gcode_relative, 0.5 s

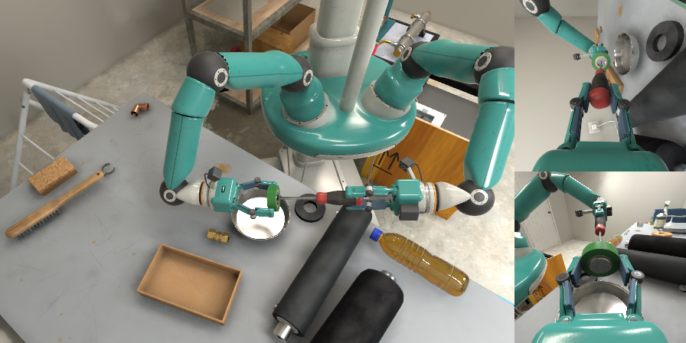R 450 -339 124, 29 96 5, 96 -29 0, 60. L 504 -168 171, -28 -93 -23, 14 19 -97, 31. Camera 846 -436 814, -57 9 -82, 16 99 0

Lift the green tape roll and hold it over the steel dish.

T1 G91 G1 X0.0 Y0.0 Z0.0 A0.0 B0.0 C0.0 S50.6
T2 G91 G1 X-3.4 Y-11.4 Z-2.8 A0.0 B0.0 C0.0 S0.4
